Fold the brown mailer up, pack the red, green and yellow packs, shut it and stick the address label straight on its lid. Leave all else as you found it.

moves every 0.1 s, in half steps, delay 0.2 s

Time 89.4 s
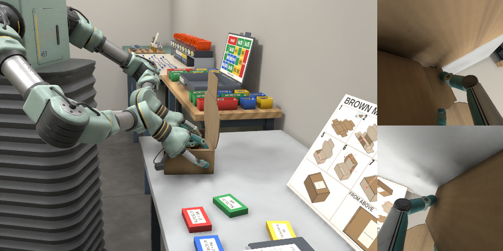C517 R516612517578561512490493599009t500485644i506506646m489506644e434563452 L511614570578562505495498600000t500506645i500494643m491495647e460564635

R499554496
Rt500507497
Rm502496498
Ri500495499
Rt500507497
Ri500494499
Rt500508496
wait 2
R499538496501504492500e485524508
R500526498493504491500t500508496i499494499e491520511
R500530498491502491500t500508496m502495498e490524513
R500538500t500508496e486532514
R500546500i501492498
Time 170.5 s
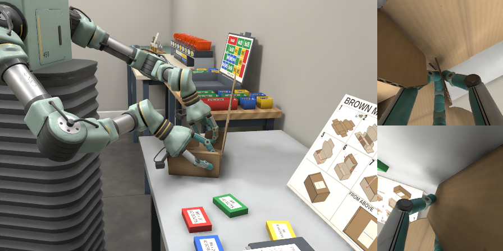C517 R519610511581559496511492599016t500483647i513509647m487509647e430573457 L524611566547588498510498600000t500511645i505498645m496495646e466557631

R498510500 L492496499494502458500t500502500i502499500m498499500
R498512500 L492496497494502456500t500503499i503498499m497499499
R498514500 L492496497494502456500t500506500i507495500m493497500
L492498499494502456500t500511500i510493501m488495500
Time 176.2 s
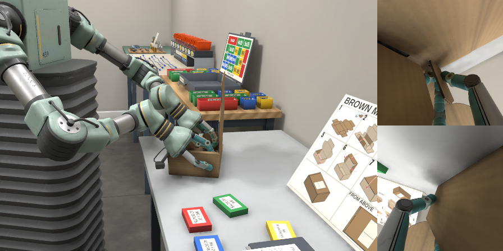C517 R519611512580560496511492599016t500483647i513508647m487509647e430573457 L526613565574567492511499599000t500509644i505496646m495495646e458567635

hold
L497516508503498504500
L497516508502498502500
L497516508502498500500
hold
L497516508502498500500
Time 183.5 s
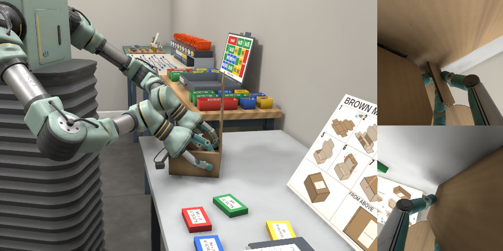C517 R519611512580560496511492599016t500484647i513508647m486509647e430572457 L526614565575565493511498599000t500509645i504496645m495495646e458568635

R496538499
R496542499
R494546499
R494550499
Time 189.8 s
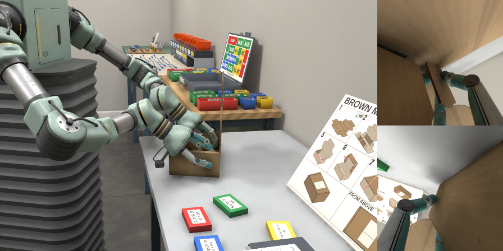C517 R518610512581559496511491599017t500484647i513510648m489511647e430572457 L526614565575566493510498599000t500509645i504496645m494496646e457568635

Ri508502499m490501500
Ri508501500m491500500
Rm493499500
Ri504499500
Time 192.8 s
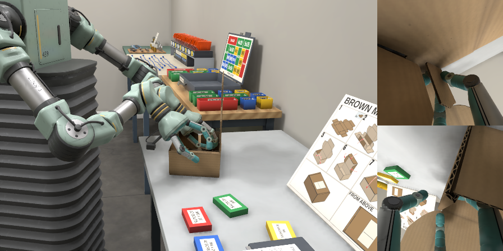C517 R512603511570567474539494592053t500466647i530518647m470517646e432578469 L526614565575566493510498599000t500509645i504496645m494496646e458568635

R500514498
hold
hold
Ri501497500
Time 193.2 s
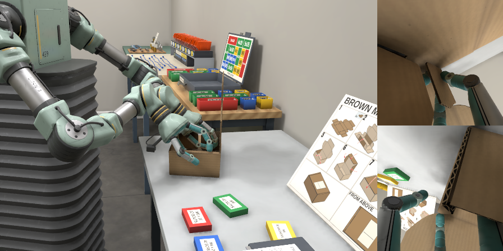C517 R512605511570566474539494592052t500466647i527517646m469518646e431579469 L526614565575566493510498599000t500509645i504496645m494496646e458568635

Ri502497500m502499500
Rm503499500
Ri503497500
Rm504498500
Ri503498500
hold
R501508496500494502500m504498500
R501510494500488502500i502498500m505498500
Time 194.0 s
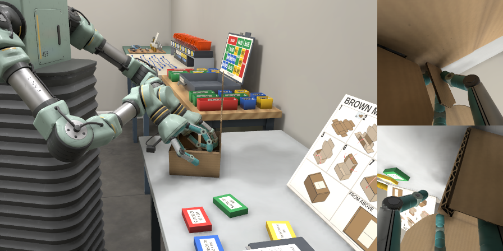C517 R512605511570566474539494592053t500466647i529516646m469518647e431579469 L526614565575566493510498599000t500509645i504496645m494496646e458568635

R501510494498486502500
R501510494499488504500i502498501
R501510494499490504500m506498500
R501508494501490504500m507498500
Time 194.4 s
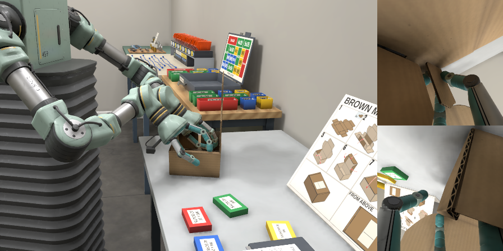C517 R512605510572566478533494594053t500466647i530517646m468517647e431577466 L526614565575566493510498599000t500509645i504496645m494496646e458568635

R501510494501490504500
R501510494499490504500i501498500m508498500
hold
Rm508498499
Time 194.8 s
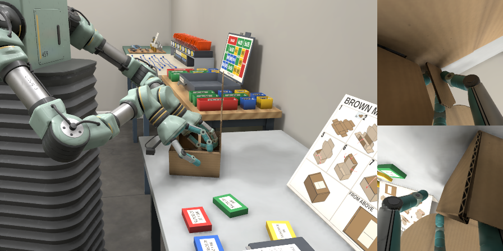C517 R512605510573566482529494595054t500466647i530517647m469517647e431576463 L526614565575566493510498599000t500509645i504496645m494496646e458568635

Rm509497499
Ri500497499m509497498
hold
Rm510497498
hold
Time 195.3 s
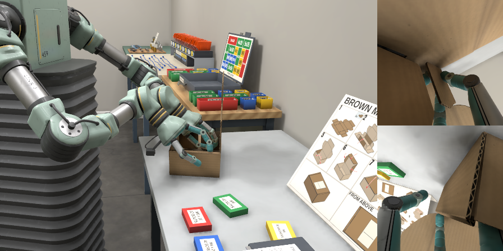C517 R512605510573566483527494596054t500466647i530517647m469517647e431576462 L526614565575566493510498599000t500509645i504496645m494496646e458568635

Ri499497500
Rm511497498
R499510496501498504500
R499510494
Rm512497498
R499510492499498504500m512496497
R499510492499496504500i498497499
R499510492i498496499m513496497
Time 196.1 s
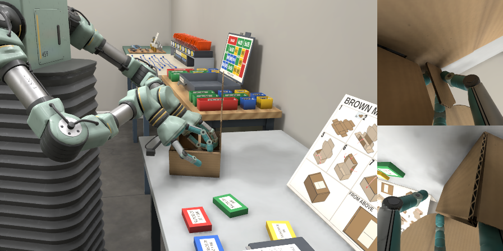C517 R512605510574566484526494596054t500466647i530518647m469518647e430575461 L526614565575566493510498599000t500509645i504496645m494496646e458568635

R499510492
hold
Rm513495497
Ri497494499m514495497
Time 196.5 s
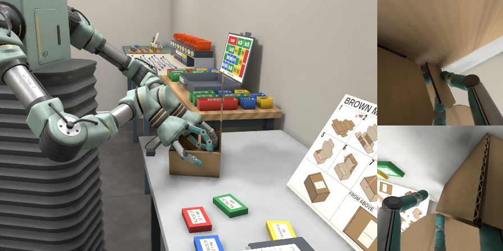C517 R512605510574566486524494597054t500466647i530519647m469518647e430575460 L526614565575566493510498599000t500509645i504496645m494496646e458568635

hold
Rm514494497
Ri497493499
Rm515494496
Ri496493498
R499514494
R499518494i496492498m515493496
R497520492m516493496
R497524492
R497526492
R499528492i496492499
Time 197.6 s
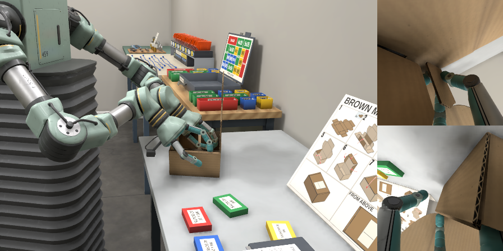C517 R512605510574565486524493597054t500466647i530518646m468517647e430575460 L526614565575566493510498599000t500509645i504496645m494496646e458568635

R499528490m518494496
Rm519494495
Ri498493499m521494495
Ri499493499
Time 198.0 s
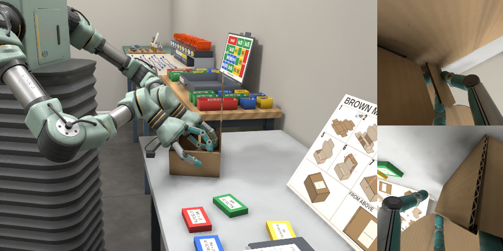C517 R512606510575565486524493597053t500466647i528517646m467517647e430575460 L526614565575566493510498599000t500509645i504496645m494496646e458568634

Rm522494495
Rm523494495
Ri500493500m524494495
hold
Rm525494494
R501518490497498508500i501493500m526494494
R500512488
R500506488497496506500m527494493
R498502488497494506500i500493499
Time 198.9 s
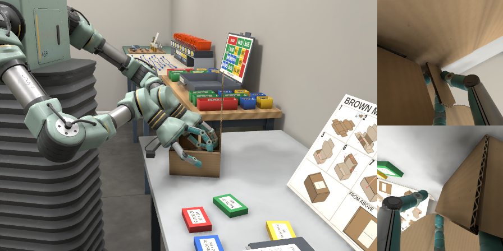C517 R512606510575565487523493597053t500466647i529517647m468517647e430575460 L526614565575566493511498599000t500509645i504496645m494496646e458568634

R499500490m525493493
R497500490497494506500
R497500490i496491498
R497500490499496504500i494490498m520493493
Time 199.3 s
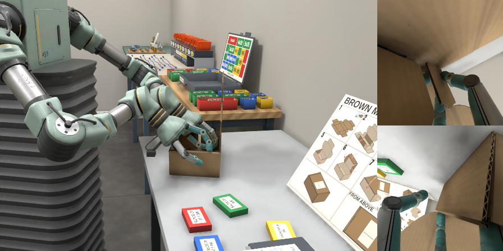C517 R513604509575565489520493598053t500466647i533519648m474518647e430574458 L526614565575566493511498599000t500509645i504496645m494496646e458568635

Ri493490497m518493493e502488488
Ri492489497m516493493
Ri491489497m514493494
Ri490489496m512493494
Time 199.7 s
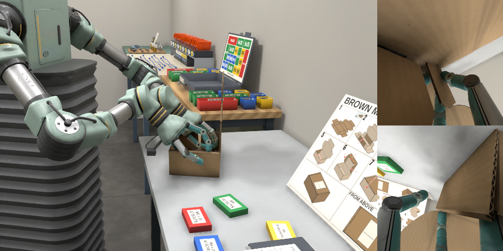C517 R513604509575566490519493598052t500466647i534519648m478518646e430572457 L526614565575566493511498599000t500509645i504496645m494496646e458568635

Ri490489496m511493495
Ri489489496m509494496
Ri489489496m508494496
Rm507493497
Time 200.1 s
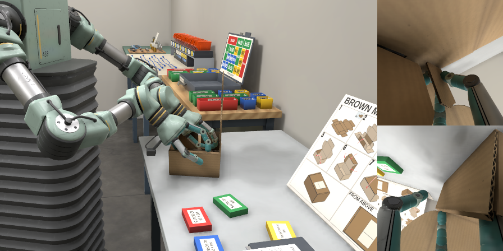C517 R513604509575566490519493598050t500466647i532518647m478517646e430572457 L526614565575566493511498599000t500509645i504496645m494496646e458568635

R497504492496500503500m506493497
Ri490489496m505493497
R499504490m505493498
R499508490m504493498
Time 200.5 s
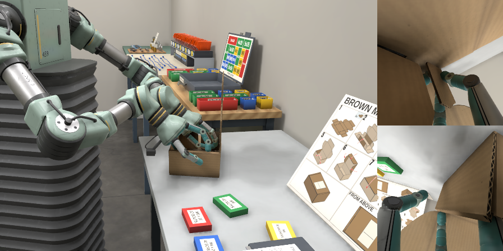C517 R512604509574566490518494598049t500466647i529517647m476517645e430572457 L526614565575566493511498599000t500509645i504496645m494496646e458568635

R499510490i492490496m504493498
R499514490498502502500m503494499
R499516490i493491496m503494499
R501520490m503494499
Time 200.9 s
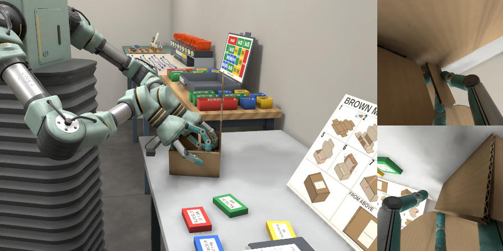C517 R512605510575566490518494598049t500466647i527516646m474517645e430572457 L526614565575566493511498599000t500509645i504496645m494496646e458568635

R501522490i495492497m503494499
R501524490
R500526488i498492498m505494500
R500526488499504506500i500493499
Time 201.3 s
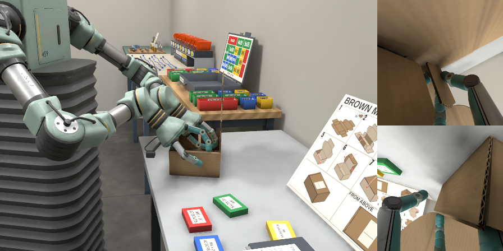C517 R512606510575565490518493598049t500466647i524515645m469516645e430573457 L526614565575566493511498599000t500509645i504496645m494496646e458568634

R500526488i502493500m509494500
Ri504494501m511494499
Ri505494501m513494499
R502522488497502506500i506495501m515494498
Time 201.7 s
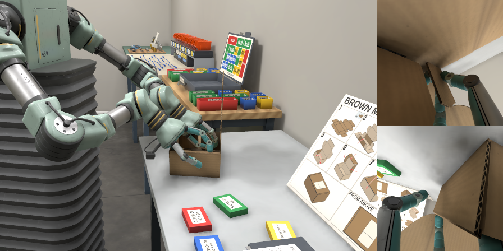C517 R512606510575565490519493598051t500466647i523515645m465517647e429574457 L526614565575566493511498599000t500509645i504496645m494495646e458568634

Ri507495501m516493498
Ri507495501m517492497
Ri507495501
R501520490i506495501m518491496
Rm519491496
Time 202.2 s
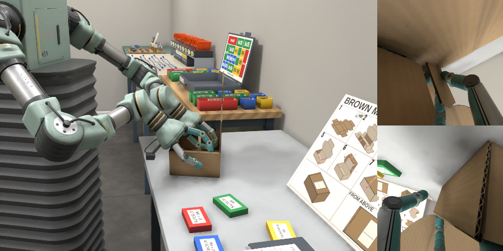C517 R512607510576565490519493598055t500466647i529516646m465519647e429574457 L526614565575566493511498599000t500509645i504496645m494495646e458568634

R501516490i505496500m520490495
R499508490499504506500i504496500m521490495
R499500492499506506500
R497494494499508506500i502496500m521489495
R497492494497508506500m520488494
R495490495499508506500i499496499m519487494
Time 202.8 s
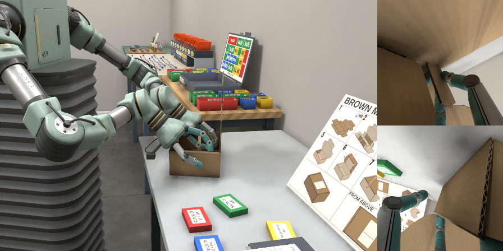C517 R512606509575565489520493598056t500466647i533516647m469520647e430574458 L526614565575566493511498599000t500509645i504496645m494496646e458568635

R495490495499508504500i497497499
R495490495498508502500i495497498m515487493
R495492495i495497498
Ri494498498m510488494
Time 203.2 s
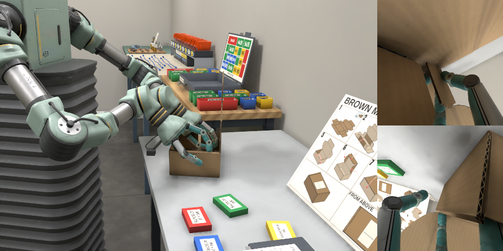C517 R512604509573566486524494597052t500466647i534516647m477520647e431574460 L526614565575566493511498599000t500509645i504496645m494496646e458568635

Ri495498499m507489495
Ri494497499m505490497
Rm503490497
Rm501490498
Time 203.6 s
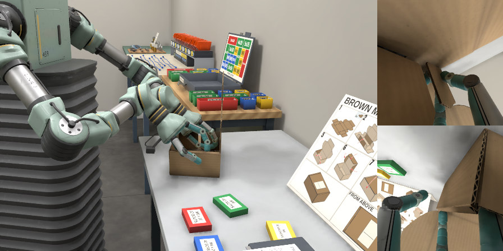C517 R512603510573566484526494597049t500466647i532517647m480518645e431574461 L526614565575566493511498599000t500509645i504496645m494496646e458568635

Ri495496499m500490498
Rm499490499
Ri495495499m497490499
R501498492m496490499
